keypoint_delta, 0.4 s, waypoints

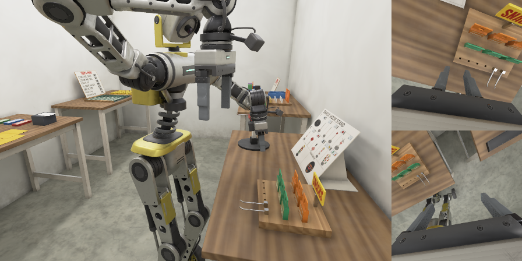R 43 112 500, 0 100 0, -46 0 -89, 110. L 274 368 902, 16 99 -2, -15 0 -99, 34. Base. Camera 1277, 0 31 95, 100 1 0

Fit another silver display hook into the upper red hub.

R500500500 L468563372503498498509499497 B500500500
